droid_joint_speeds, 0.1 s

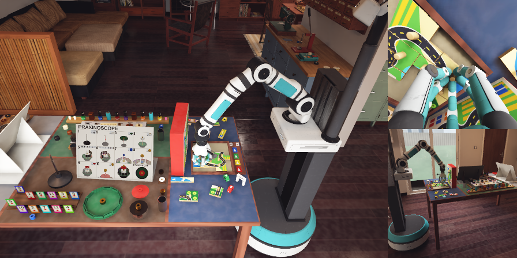R joints -13 47 97 0 38 25, 593 126 813, -3 -1 -100, 98 -19 -3, 16, tips 0 -17 146, 16 -5 147, 10 13 147, -9 13 146, -15 -5 147. Torso joints 689. Base. Camera 680 1213 1880, -3 -80 -60, -100 2 2

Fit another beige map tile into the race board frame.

[0.00, -0.08, 0.03, 0.00, 0.06, 0.00, 0.89, 0.000, 0.000, 0.000, 0.000, 0.000, 0.000, 0.000, 0.000, 0.000, 0.000, 0.000, 0.000, 0.000, 0.000, 0.000, 0.000, 0.000, 0.000, 0.00]
